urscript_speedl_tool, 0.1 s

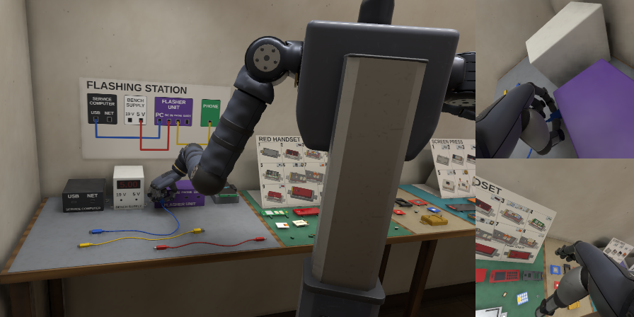R 500 225 1204, 0 100 0, 18 0 98, 96, tips 15 -12 123, 21 106 124, 4 106 125, -13 107 122, -28 104 102. L -235 507 1131, 0 100 3, 96 -1 30, 5, tips 18 -32 107, 20 -59 108, 6 -46 63, -10 -43 56, -22 -41 51. Base. Camera 1341, 2 27 96, 100 -8 0

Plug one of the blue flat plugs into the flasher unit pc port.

speedl(in_tool([0.000, 0.000, 0.000, 0.00, 0.00, 0.00]), a=5) # right
rq_move(0) # right
set_thumb([0.000, 0.000, 0.000]) # right
set_index([0.000, 0.000, 0.000]) # right
set_middle([0.000, 0.000, 0.000]) # right
set_ring([0.000, 0.000, 0.000]) # right
set_little([0.000, 0.000, 0.000]) # right
speedl(in_tool([0.000, 0.000, 0.000, 0.00, 0.00, 0.00]), a=5) # left
rq_move(255) # left
set_thumb([0.000, 0.000, 0.000]) # left
set_index([0.000, 0.000, 0.000]) # left
set_middle([0.000, 0.000, 0.000]) # left
set_ring([0.000, 0.000, 0.000]) # left
set_little([0.000, 0.000, 0.000]) # left
set_base([0.000, 0.000, 0.00])
